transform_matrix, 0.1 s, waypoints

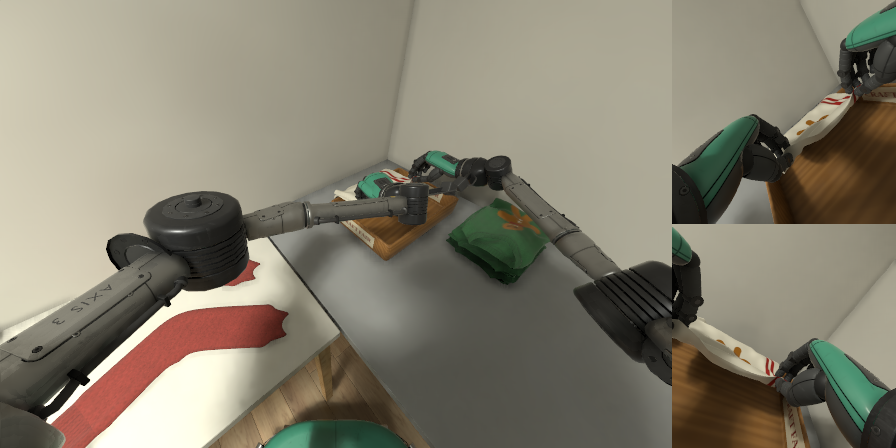R 744 -245 103, 42 36 -84, 70 46 55, 0, tips 17 44 122, 22 58 126, 4 56 125, -12 52 122, -27 54 110. L 637 -108 99, 42 7 -90, -85 -31 -42, 0, tips 18 -46 121, 22 -60 126, 4 -56 125, -12 -53 121, -28 -54 110. Base. Head 0 36. Camera 149 0 484, 72 0 -70, 0 -100 0
right matrix: -0.576 0.703 0.418 0.744 0.815 0.457 0.355 -0.245 0.059 0.545 -0.836 0.103; gripper: 0.000; thumb: 0.017 0.044 0.122; index: 0.022 0.058 0.126; middle: 0.004 0.056 0.125; ring: -0.012 0.052 0.122; little: -0.027 0.054 0.110
left matrix: 0.307 -0.853 0.421 0.637 -0.949 -0.309 0.066 -0.108 0.074 -0.420 -0.904 0.099; gripper: 0.000; thumb: 0.018 -0.046 0.121; index: 0.022 -0.060 0.126; middle: 0.004 -0.056 0.125; ring: -0.012 -0.053 0.121; little: -0.028 -0.054 0.110
base: 0.000 0.000 0.000
head: -0.001 0.630

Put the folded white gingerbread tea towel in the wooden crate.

right matrix: -0.619 0.709 0.339 0.724 0.783 0.523 0.336 -0.262 0.061 0.473 -0.879 0.090; thumb: 0.017 0.059 0.115; index: 0.020 0.045 0.121; middle: 0.004 0.052 0.123; little: -0.027 0.053 0.110
left matrix: 0.311 -0.853 0.418 0.614 -0.947 -0.313 0.067 -0.125 0.074 -0.417 -0.906 0.086; thumb: 0.018 -0.060 0.115; index: 0.021 -0.047 0.121; middle: 0.004 -0.052 0.123; ring: -0.012 -0.054 0.121
base: 0.000 0.000 0.001
head: -0.005 0.631
